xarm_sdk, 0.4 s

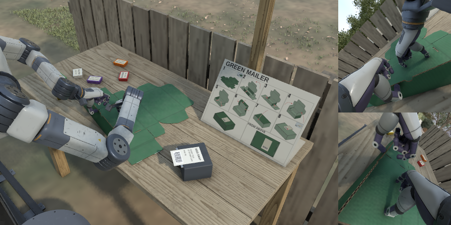R 514 32 15, 2 1 -100, 9 100 1, 59, tips 13 -5 123, 12 93 124, 6 44 73, -10 41 65, -21 39 59. L 444 105 67, 19 2 -98, -98 -10 -19, 21, tips 17 -21 108, 17 -70 107, 6 -43 75, -10 -40 66, -21 -39 59. Base. Camera 28 -958 956, 46 61 -64, 80 -61 -1
right.set_servo_cartesian([513.9, 32.4, 15.2, 179.5, 1.2, 174.6])
right.set_gripper_position(520)
right.move_thumb(12.9, -5.4, 123.4)
right.move_index(11.9, 93.0, 124.5)
right.move_middle(6.2, 43.7, 72.6)
right.move_ring(-10.2, 40.6, 64.5)
right.move_little(-21.4, 39.5, 58.6)
left.set_servo_cartesian([443.6, 104.5, 67.4, -169.1, 0.2, -83.8])
left.set_gripper_position(184)
left.move_thumb(17.0, -20.9, 108.3)
left.move_index(17.0, -70.2, 107.4)
left.move_middle(6.0, -43.2, 74.6)
left.move_ring(-9.6, -39.8, 66.5)
left.move_little(-21.1, -38.8, 59.3)
base.move(0.0, 0.0, 0.0)

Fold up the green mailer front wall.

right.set_servo_cartesian([509.6, 27.3, -12.6, 179.9, 0.0, 174.9])
right.set_gripper_position(386)
right.move_thumb(15.4, 0.2, 124.6)
right.move_index(14.6, 92.8, 125.2)
right.move_middle(6.2, 43.7, 72.0)
right.move_ring(-10.3, 40.6, 64.4)
right.move_little(-21.1, 39.5, 58.8)
left.set_servo_cartesian([414.6, 125.4, 81.3, -174.0, 0.3, -100.7])
left.set_gripper_position(181)
left.move_thumb(15.9, -21.0, 107.4)
left.move_index(16.8, -69.8, 107.5)
left.move_middle(6.0, -43.3, 75.0)
left.move_ring(-9.6, -39.9, 66.6)
left.move_little(-20.7, -38.9, 59.4)
